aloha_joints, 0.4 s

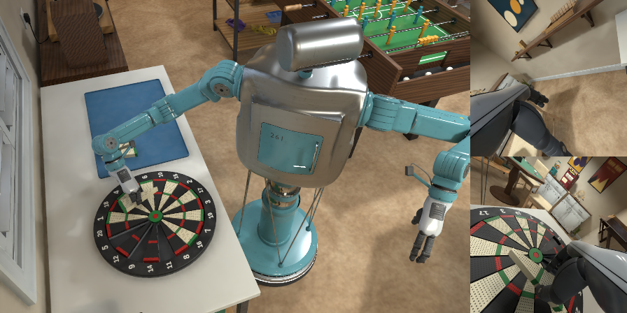R joints -2 48 25 92 82 -87 -66, 370 -473 84, -1 0 -100, 59 80 0, 17, tips 15 24 124, 15 68 125, 7 45 63. L joints -52 70 72 140 72 -73 33, 353 399 271, 0 0 -100, -100 0 0, 96, tips 15 12 123, 21 -106 124, 4 -106 125. Torso joints 303. Base. Camera 984 62 1149, -64 -18 -74, -31 95 3
[-0.913, 1.228, 1.259, 2.445, 1.263, -1.274, 0.571, 1.00, 0.015, 0.012, 0.123, 0.021, -0.106, 0.124, 0.004, -0.106, 0.125, -0.029, 0.831, 0.441, 1.601, 1.433, -1.523, -1.160, 0.18, 0.015, 0.024, 0.124, 0.015, 0.068, 0.125, 0.007, 0.045, 0.063, 0.303, 0.000, 0.000, 0.000]

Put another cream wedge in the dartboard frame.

[-0.913, 1.226, 1.260, 2.446, 1.264, -1.274, 0.570, 1.00, 0.015, 0.012, 0.123, 0.021, -0.106, 0.124, 0.004, -0.106, 0.125, 0.485, 0.802, 0.042, 1.220, 1.341, -1.491, -1.251, 0.02, 0.015, 0.033, 0.122, 0.016, 0.059, 0.123, 0.007, 0.045, 0.063, 0.303, 0.000, 0.000, 0.000]
